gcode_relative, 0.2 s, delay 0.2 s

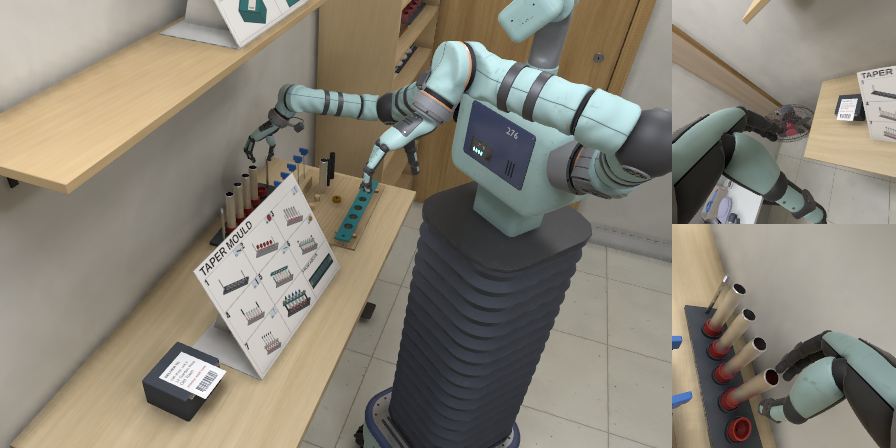R 358 -600 176, 3 2 -100, 97 -26 2, 33, tips 12 17 105, 17 62 105, 4 62 105. L 440 113 551, 0 0 -100, -100 0 0, 81, tips 13 10 103, 18 -89 104, 3 -90 105. Base. Camera 949 743 1067, -43 -67 -61, -86 51 5

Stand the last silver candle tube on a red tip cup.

T1 G91 G1 X-46.1 Y6.7 Z5.8 A0.0 B0.5 C0.2 S33.3
T2 G91 G1 X-0.3 Y0.1 Z0.1
